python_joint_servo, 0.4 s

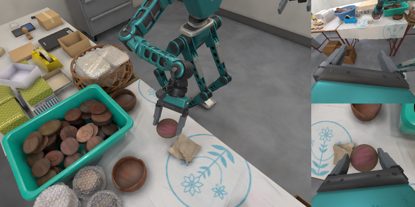R joints 6 66 -4 90 32 -83 -105, 416 -622 63, 18 -54 -82, -95 -32 0, 83. L joints 32 43 -23 115 97 -62 123, 445 86 233, 23 -90 -36, -93 -10 -35, 94. Torso joints 136. Camera 742 -879 673, -54 37 -76, 65 75 -10
right.servo_j([0.113, 1.143, -0.076, 1.573, 0.563, -1.445, -1.839])
right.gripper.move(0.083)
left.servo_j([0.559, 0.744, -0.400, 2.014, 1.693, -1.090, 2.148])
left.gripper.move(0.094)
torso.move(0.136)

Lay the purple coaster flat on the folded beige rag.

right.servo_j([0.565, 0.928, -0.307, 1.247, 0.393, -1.449, -1.985])
right.gripper.move(0.073)
left.servo_j([0.558, 0.744, -0.400, 2.013, 1.694, -1.089, 2.146])
